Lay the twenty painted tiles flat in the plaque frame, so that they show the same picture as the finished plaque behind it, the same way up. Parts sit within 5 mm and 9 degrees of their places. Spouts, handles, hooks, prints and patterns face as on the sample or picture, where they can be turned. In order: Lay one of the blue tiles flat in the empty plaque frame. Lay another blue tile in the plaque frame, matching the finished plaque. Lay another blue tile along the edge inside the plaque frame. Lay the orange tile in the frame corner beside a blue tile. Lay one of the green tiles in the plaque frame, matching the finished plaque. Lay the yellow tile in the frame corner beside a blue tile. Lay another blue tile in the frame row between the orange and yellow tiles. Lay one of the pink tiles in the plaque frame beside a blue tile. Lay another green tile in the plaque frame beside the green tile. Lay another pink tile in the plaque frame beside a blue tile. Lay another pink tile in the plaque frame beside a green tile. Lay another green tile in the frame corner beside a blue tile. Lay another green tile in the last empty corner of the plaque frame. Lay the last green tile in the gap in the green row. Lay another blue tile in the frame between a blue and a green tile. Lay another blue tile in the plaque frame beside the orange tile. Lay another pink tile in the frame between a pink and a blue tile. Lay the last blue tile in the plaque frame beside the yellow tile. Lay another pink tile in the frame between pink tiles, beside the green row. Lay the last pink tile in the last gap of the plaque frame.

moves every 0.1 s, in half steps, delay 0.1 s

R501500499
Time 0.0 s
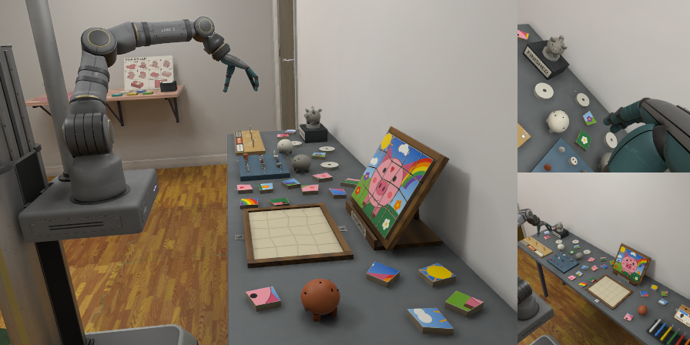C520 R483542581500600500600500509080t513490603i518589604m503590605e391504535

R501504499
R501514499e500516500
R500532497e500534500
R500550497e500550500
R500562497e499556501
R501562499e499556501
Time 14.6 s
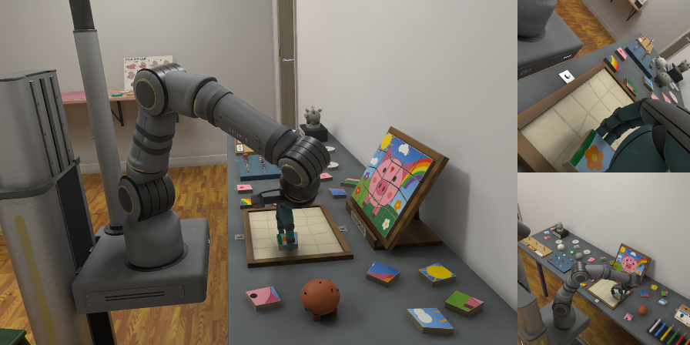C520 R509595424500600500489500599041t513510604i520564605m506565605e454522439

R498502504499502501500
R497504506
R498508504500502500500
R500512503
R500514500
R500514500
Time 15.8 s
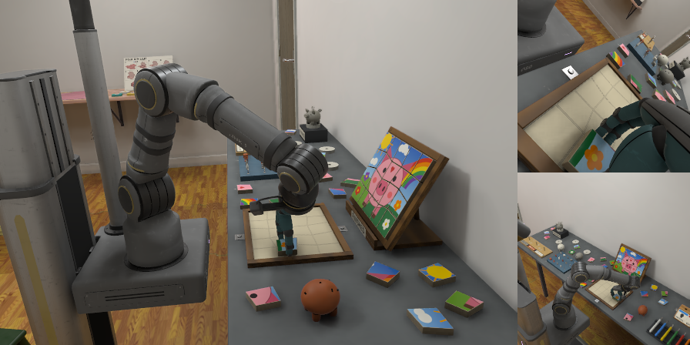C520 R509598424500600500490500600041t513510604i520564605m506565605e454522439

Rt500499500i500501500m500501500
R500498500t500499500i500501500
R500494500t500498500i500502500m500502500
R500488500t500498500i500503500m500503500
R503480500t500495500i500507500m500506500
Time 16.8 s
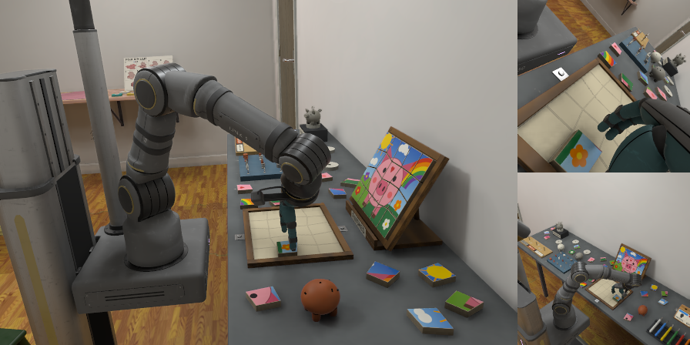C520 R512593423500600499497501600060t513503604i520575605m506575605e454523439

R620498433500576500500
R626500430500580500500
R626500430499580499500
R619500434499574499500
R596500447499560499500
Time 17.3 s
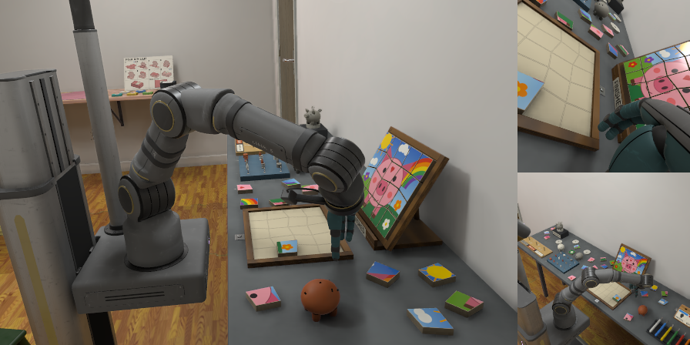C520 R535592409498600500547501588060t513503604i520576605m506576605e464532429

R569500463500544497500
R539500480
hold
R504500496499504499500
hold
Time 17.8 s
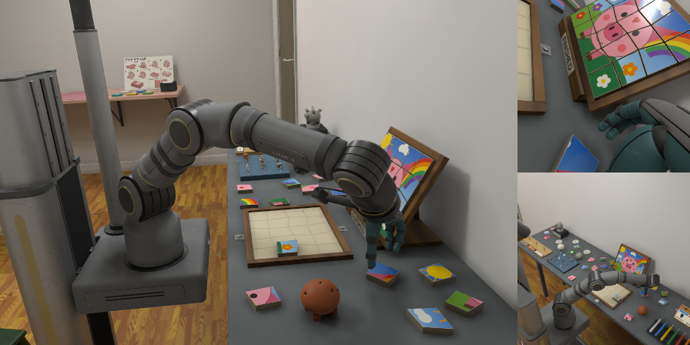C520 R549592401499600500571500571060t513503604i520576605m506576605e470538426

hold
R500518500t500504500i500497500m500497500
R500536500t500506500i500495500m500495500
R500548500t500506500i500495500m500495500
R500542500t500505500i500495500m500495500
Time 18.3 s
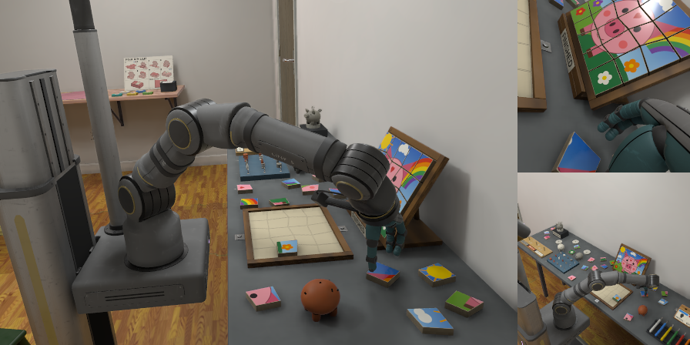C520 R549595401500600500572500570055t513505604i520573605m506573605e470538426

R500526500t500505500i500495500m500495500
Rt500505500i500495500m500495500
Rt500504500i500495500m500495500
Rt500504500i500495500m500495500
Rt500502500i500499500m500499500
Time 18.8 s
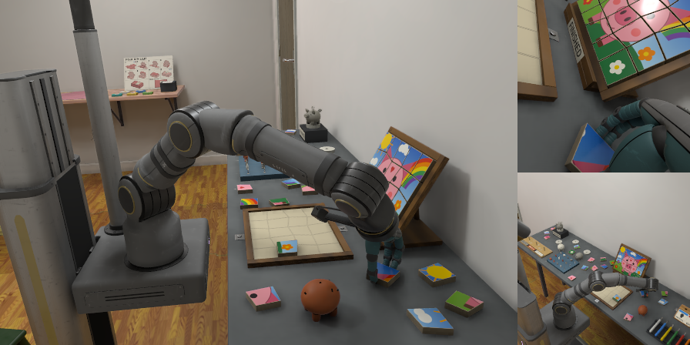C520 R549600401500600500572500570042t513511604i520566605m506566605e470539426

Rt500507500i500498500m500498500
Rt501511499i499497500m500497499
Rt501512499i499496500m500496499
R501502501t501512498i499494499m500494498
R501500501i500493499
R501490501m500493499
R499474501
R494448508500504500500
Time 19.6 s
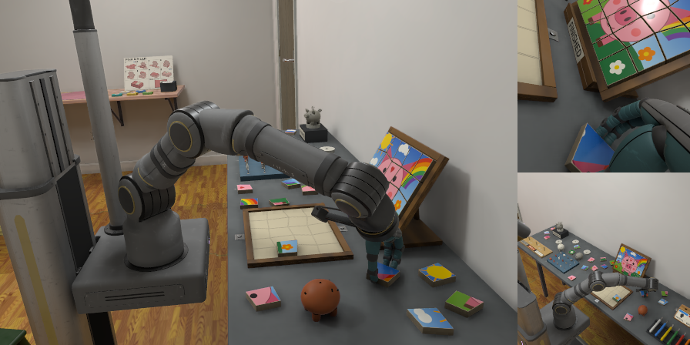C520 R549600401500600500572500570040t513513604i520565605m506565605e471539426

R488428519500510500500
R474426546500526500500
R462440571500540500500
R445464594500554500500
R438484606501562501500
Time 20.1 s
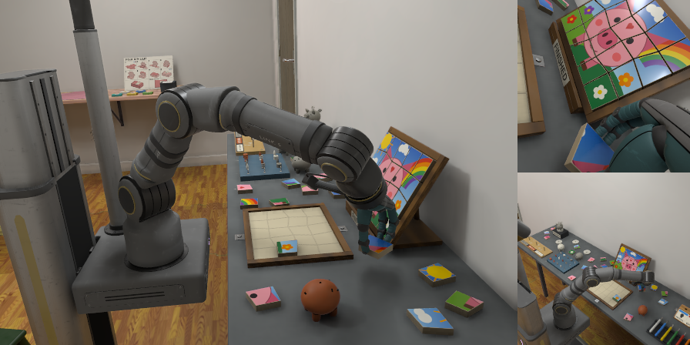C520 R546588407500600500580500561040t513513604i520565605m506565606e463529433

R435498612501564501500
R435508609501562501500
R444526593500552500500
R457542572500542500500
R474548543501526501500
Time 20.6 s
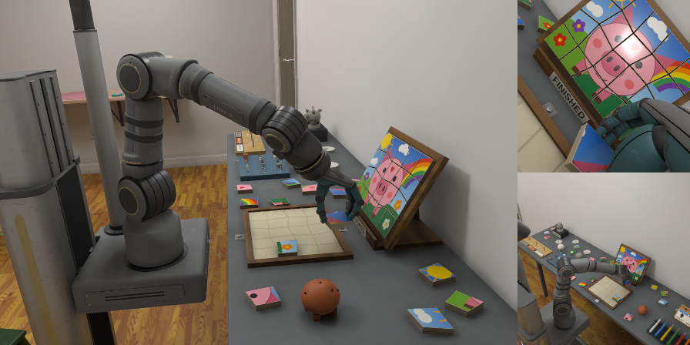C520 R533587430500600500598500520040t513513604i520565605m506565606e441516454

R489542521
R497526506
hold
hold
hold
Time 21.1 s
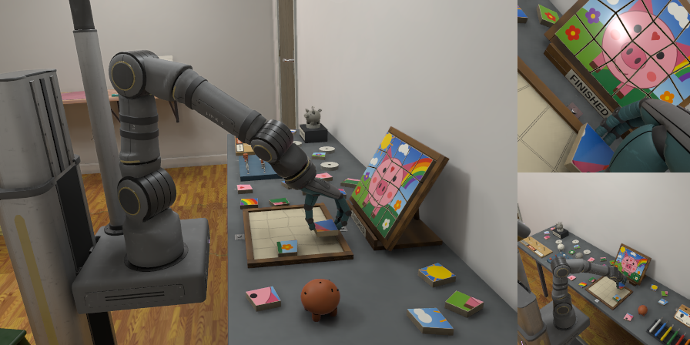C520 R530595436500600501600500509040t513513604i520565605m506565606e438516457

R501502499500502500500
R501504499
R501510499
R501512499
R501516499
R500514500
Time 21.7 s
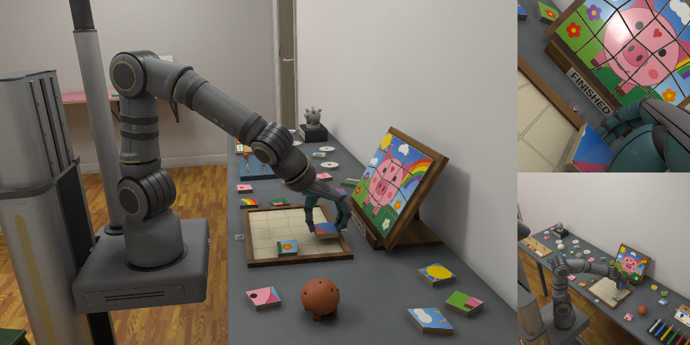C520 R530596435499600501600501508040t513513604i520565605m506565606e438516457

R500510500
hold
hold
hold
R501502499t501509499i499496500m499496499
Rt500503500i500498500m500498500
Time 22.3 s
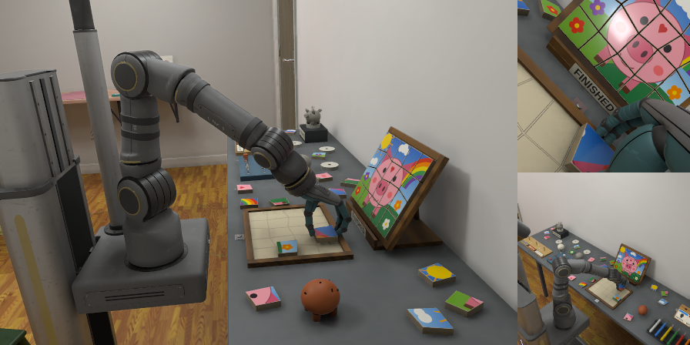C520 R530598435500600501600500508040t513513604i520565605m506565606e439516456

Rt500499500i500501500m500501500
R500498500t500499500i500501500
R500494500t500498500i500502500m500502500
R500490500t500498500i500503500m500503500
R500484500t500494500i500506500m500506500
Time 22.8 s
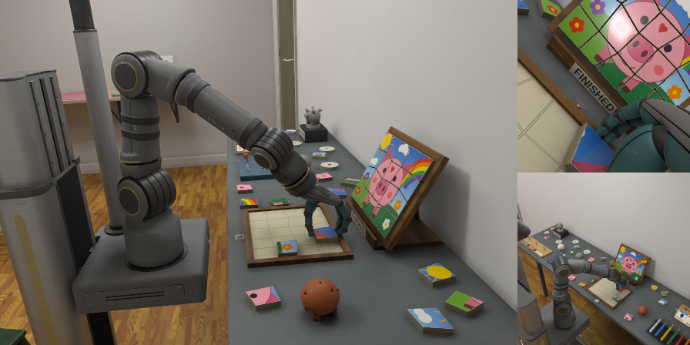C520 R529598435500600501600500508043t513511605i520567606m506567606e439516456

R500474500t500493500i500508500m500508500
R501448499i500506500
R501426499t500497500
R501424499
R500440500
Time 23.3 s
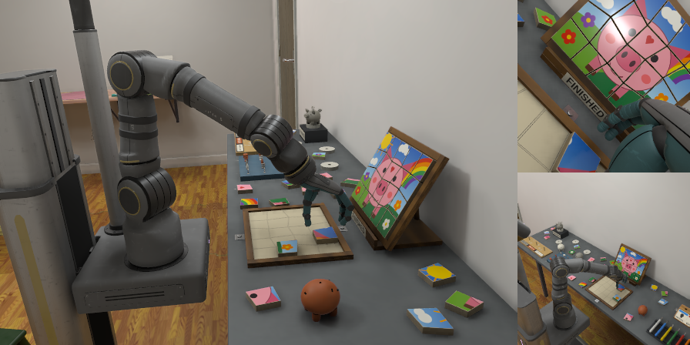C520 R530590435500600501600500508058t513504605i520575606m506575606e436516458

R501466499
hold
hold
hold
hold
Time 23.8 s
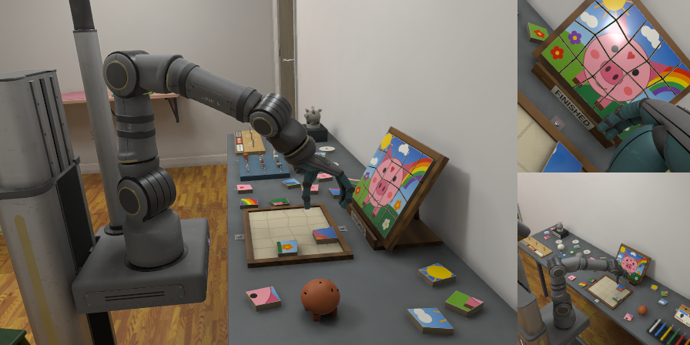C520 R529582435500600500600500508059t513503605i520575606m506575606e434516459

B500497500
B500489500
B500477500
B499464500
B499453500
R500500497 B499443500
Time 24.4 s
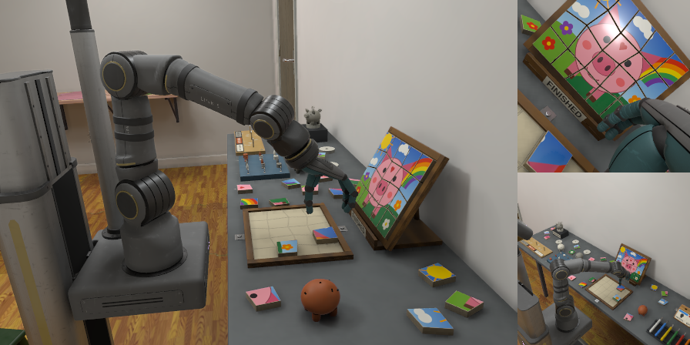C520 R530582428500600500600500508059t513503605i520575606m506575606e435516451

B500436500
B499431500
B499429500
B499429500
B500431500
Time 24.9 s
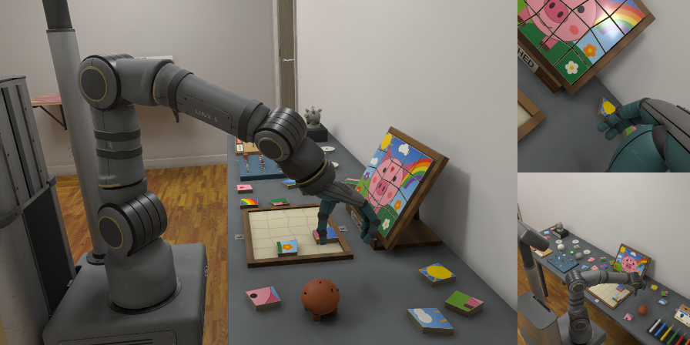C520 R532582396500600500600500508059t513503605i520575606m506575606e437516420

B500436500
B499444500
B499454500
B499465500
B500477500
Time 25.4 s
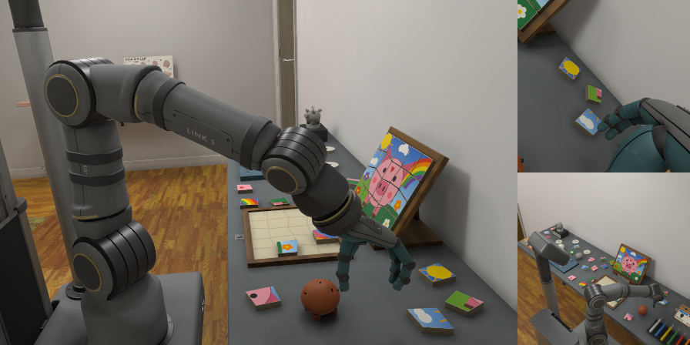C520 R534582366500600501600500508059t513503605i520575606m506575606e439516390

hold
hold
hold
hold
hold
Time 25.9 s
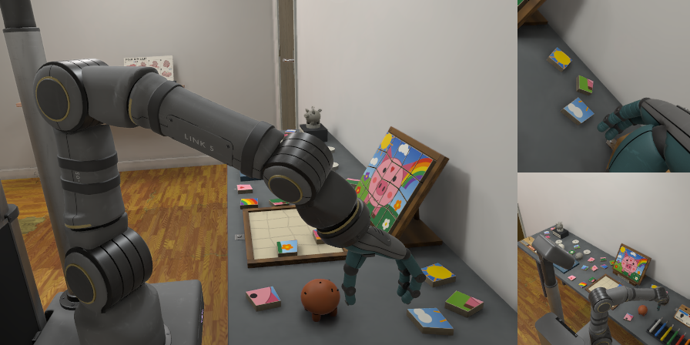C520 R535582361500600501600500508059t513503605i520575606m506575606e439516384

R513504505
R528512512500498500500
R556524525500494500500
R578534534500492500500
R596540542500490500500
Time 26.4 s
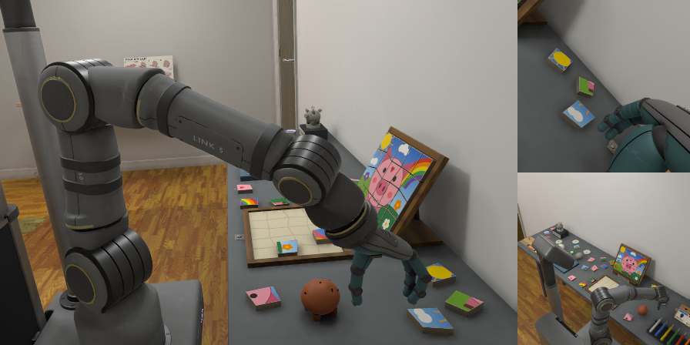C520 R539584362499600500600501509059t513503605i520575606m506575606e442516383

R597540544500490500500
R579534536500492500500
R556524525501494499500
R531512513
hold
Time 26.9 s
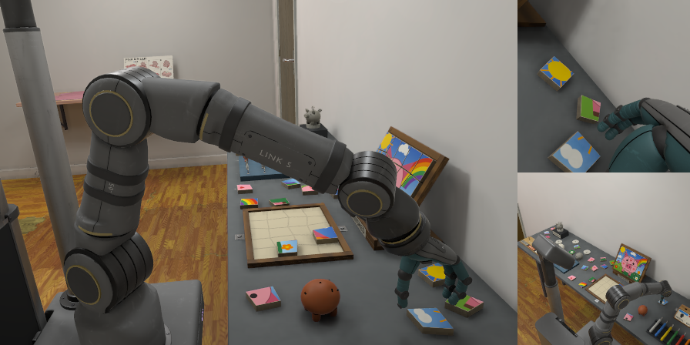C520 R556592370499600501599501515059t513503605i520575606m506575606e458519376

hold
hold
R500520500t500502500i500499500m500497500
R500538500t500504500i500497500m500495500
R501550501t500505500
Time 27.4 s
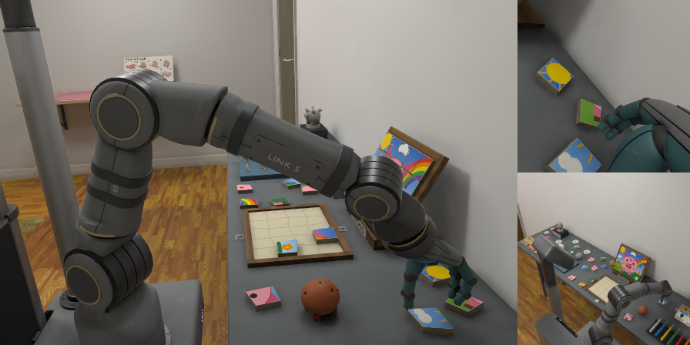C520 R558594371499600501599500516058t513504605i520575606m506574606e460520376

R500544500t500504500i500497500m500495500
R500528500t500504500i500496500m500495500
Rt500504500m500495500
Rt500504500i500496500m500494500
Rt500504500i500496500m500494500
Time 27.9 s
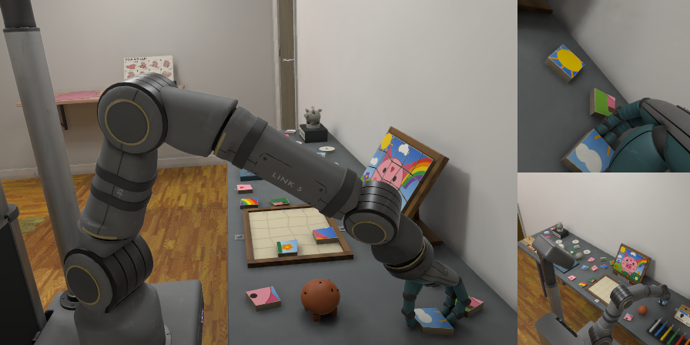C520 R558601371499600501599501516046t513509605i520570606m506567606e463521374

Rt500504500i500495500m500494500
Rt500499500i500495500m500499500
Ri500495500m500500499
Ri500494500
Rt500503500i500498500m500497499
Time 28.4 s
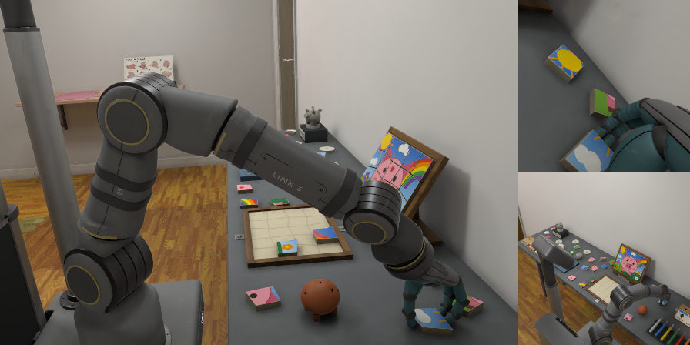C520 R558601371499600501599500516041t513510605i520563606m506563606e463521374

R501496499t500508499i499498499m500495499
R501486499t501513499i499497499m499493499
R501472501t501513499i499495499
R495458513i500494499
R488452528t500512498m500493498
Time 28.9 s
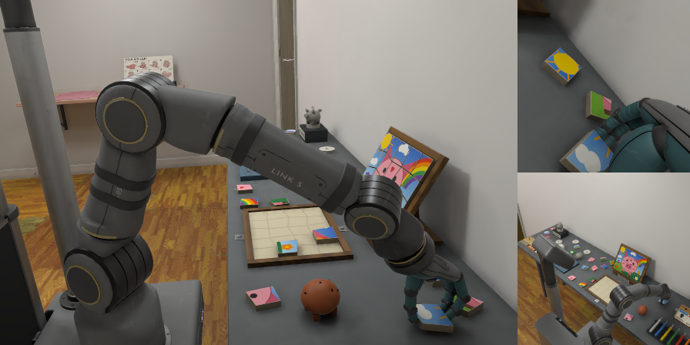C520 R558598371500600501599500516038t513512605i520563605m505562605e462521375

R475462558500498500500
R462478586
R451494613499496501500
R447498622499496501500
R444500628500496500500
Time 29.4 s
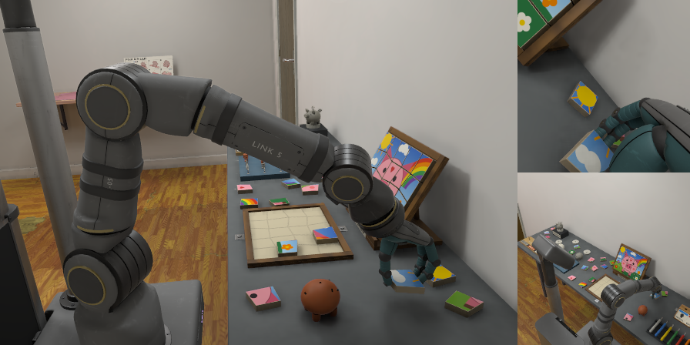C520 R551592387499600500599500517038t513511604i520562605m505561605e454518380

R444500628500496500500
R442500629
R445500629501496501500
R445500629
R445500629501496501500
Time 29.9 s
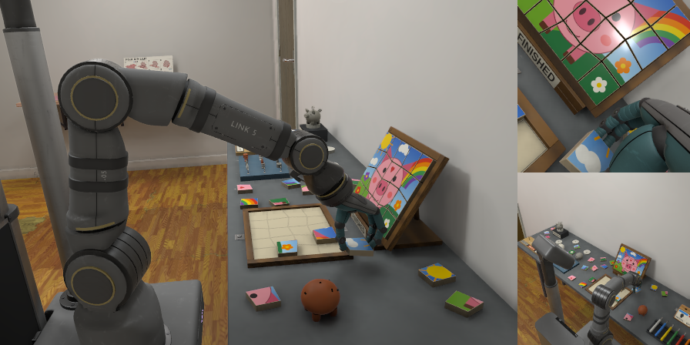C520 R540592414500600500598500520038t513511604i520562605m505561605e445516386

R444498628
R444498628
R445498629503498500500
R445500629503496500500
R445500629
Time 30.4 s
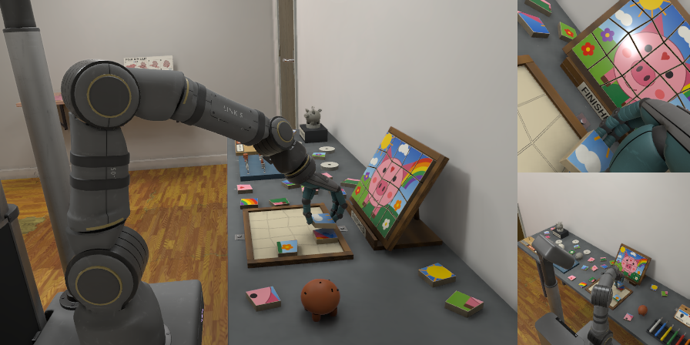C520 R528592442499600500598501522038t513511604i520562605m505561605e445516388

R445500624500496500500
R453500608
R462502586
R478510553
R489518526
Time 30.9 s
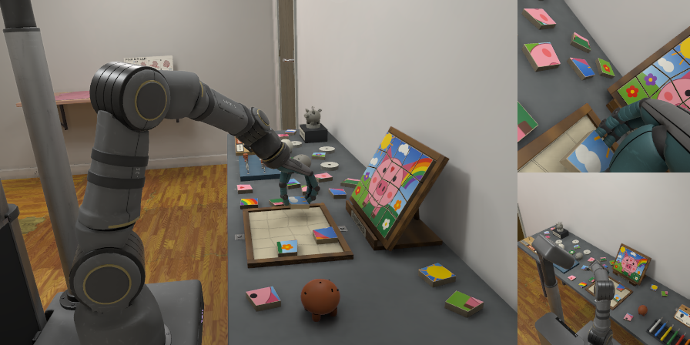C520 R518593466500600500597500524038t513511604i520562605m505561605e453518394

hold
R500510500
hold
R500500497
hold
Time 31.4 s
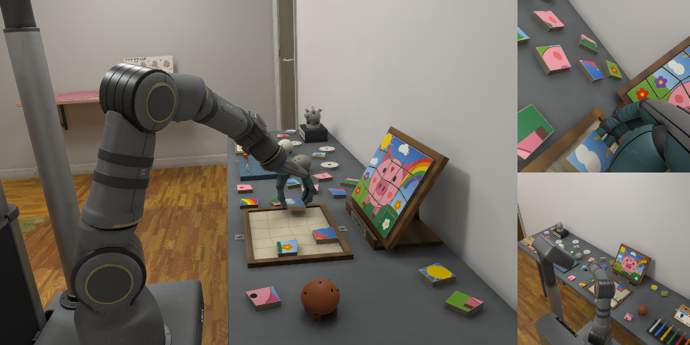C520 R517595468500600500597500524038t513511604i520562605m505561605e456519395

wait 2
R501500499
R504504499500498500500
R504510499
R504514499
R501518499
R501518499
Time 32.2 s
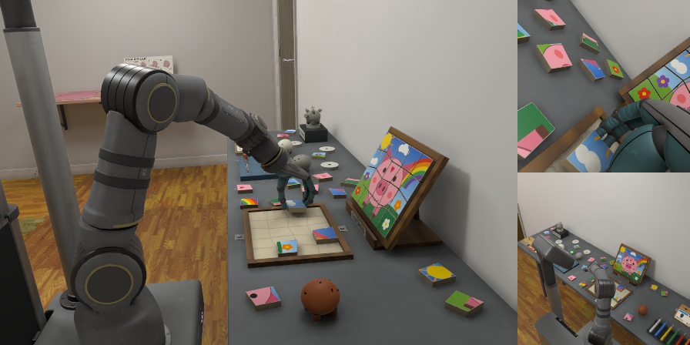C520 R517597468500600500597500525038t513511604i520562605m505561605e456519396

hold
R500506497
hold
hold
hold
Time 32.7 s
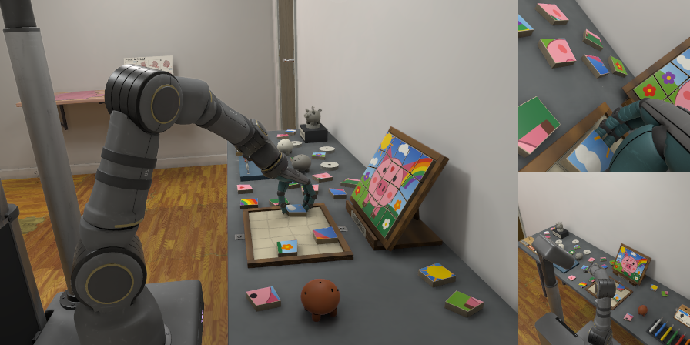C520 R517599468500600500597500525038t513511604i520562605m505561605e457520396

Rt501509499i499496499m500495498
R501500499t500503500i500499500m500498500
Rt500499500i500501500m500501500
R501498499t500499500i500502500m500502500
R500494500t500498500i500502500m500502500
R500488500t500498500i500503500m500503500
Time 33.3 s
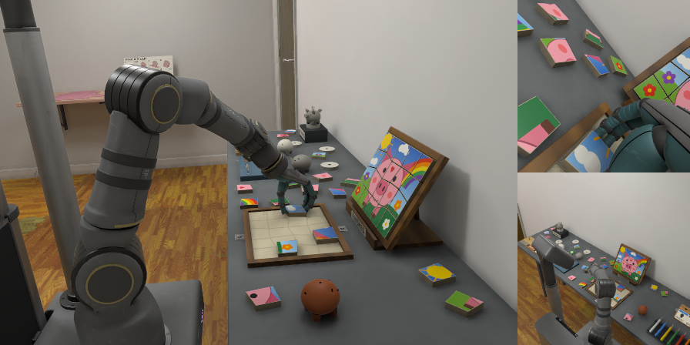C520 R517599468500600500597500525041t513510604i520564605m506563605e457520396

R500478500t500495500i500507500m500507500
R499470501t500491500i500511500m500512500
R481466509500506500500t500494500
R461468522500512500500t500497500
R429478541500520500500
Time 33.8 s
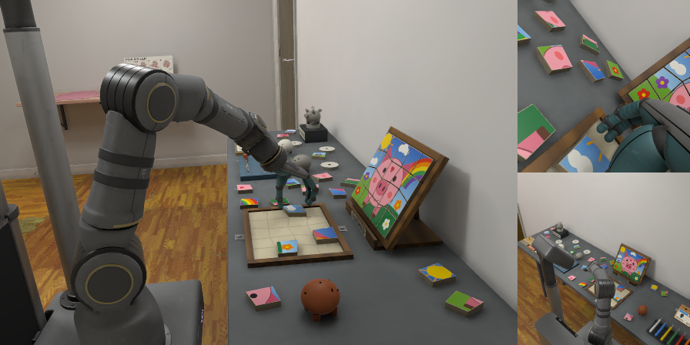C520 R516595468500600500597500524059t513502605i520574605m506574606e456519395

R404488555500526500500
R390498563500532500500
R390500563500532500500e516520550
R410500550500526500500e516520547
R436498534501518501500
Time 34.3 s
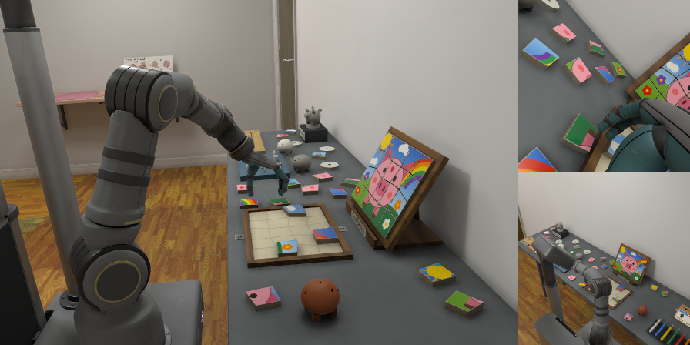C520 R497592480500600500600500505061t513502605i520576605m506576605e455521402

R467498517
hold
R499500501500500500500
hold
hold
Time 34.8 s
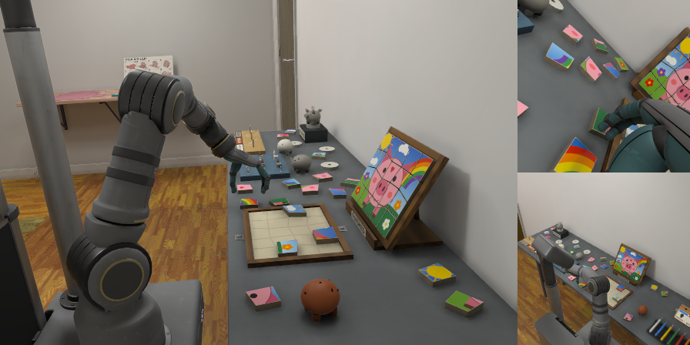C520 R489592485499600501600501497061t513502605i520576605m506576605e457523407

R501518499t500503500i500497500m500497500
R501536499t500505500i500495500m500495500
R501546499
R500542497t500505500i500495500m500495500
R502526496t500505500i500495500m500495500
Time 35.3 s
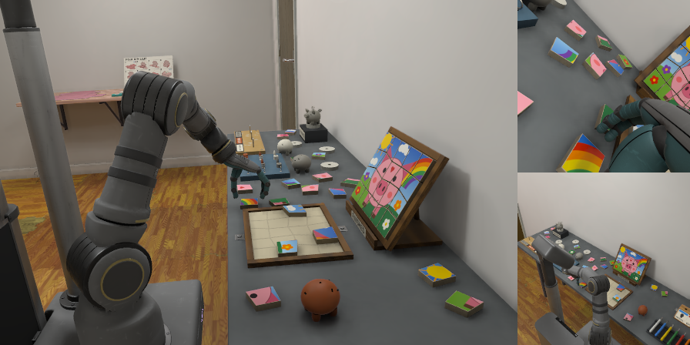C520 R489597485500600500600500497053t513506605i520572605m506572605e458524408

Ri500495500m500495500
R501502499t500504500i500495500m500495500
Rt500504500i500495500m500495500
Rt499500500i500495500m500495500
Rt500502500i500499500m500499500
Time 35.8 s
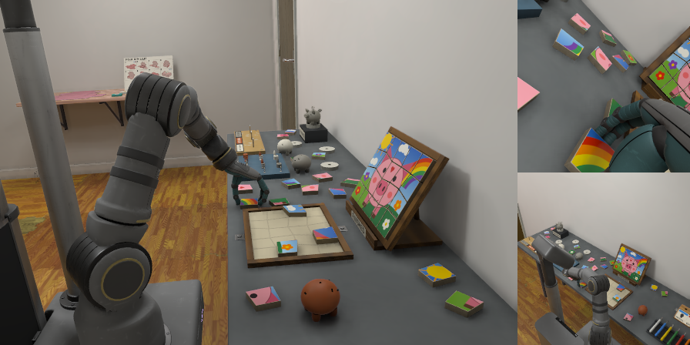C520 R489601485500600501600500497042t513510605i520565605m506565606e459525409

Rt500507499i499498499m500498499
Rt501512499i499497500m500497499
Rt501513498i499496499m500496498
R501496499t501512499i500494500m500494499
R501486499i500493499m500493499
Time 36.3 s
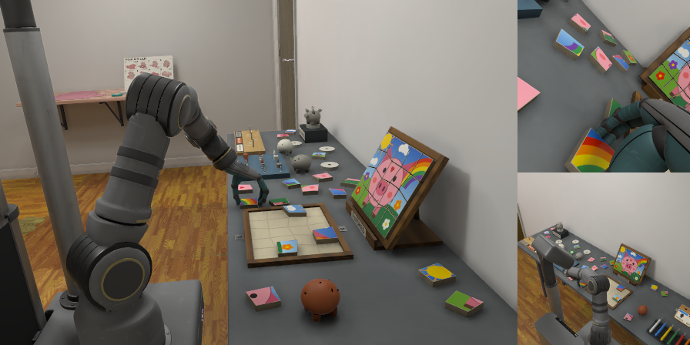C520 R489601485500600501600500497040t513511604i520565605m506565605e459525409

R502474496
R506460489
R514454479
R531462457500498500500
R548476434
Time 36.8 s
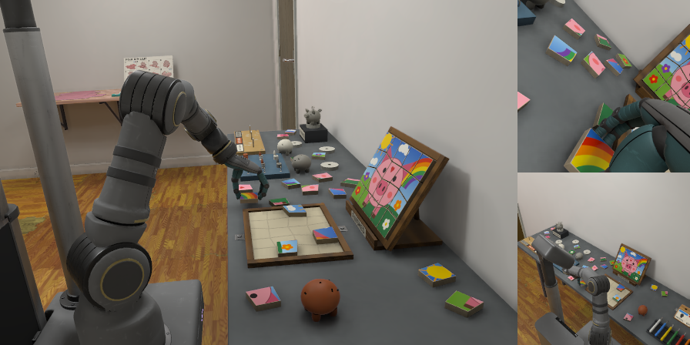C520 R490595483500600501600500498040t513511605i520564605m506564606e457523407

R563490409500496500500
R571496397500496500500
R575498393500496500500
R577498391500496500500
R578498390500496500500
